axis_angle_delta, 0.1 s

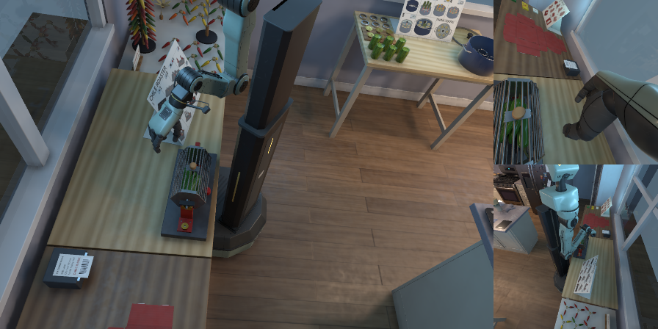R 96 357 293, 1 1 -100, 17 98 1, 39, tips 20 16 148, 19 96 150, 8 53 90, -13 48 80. Base. Camera -460 956 1352, 21 -54 -81, -83 -54 15

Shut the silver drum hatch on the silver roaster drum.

position: 1.3 0.3 0.5; rotation: -0.06 -0.97 -0.25 0.5; gripper: 3.9; thumb: 0.0 0.0 0.0; index: 0.0 0.0 0.0; middle: 0.0 -0.1 0.0; ring: 0.0 0.0 0.0
base: 0.0 0.0 0.0
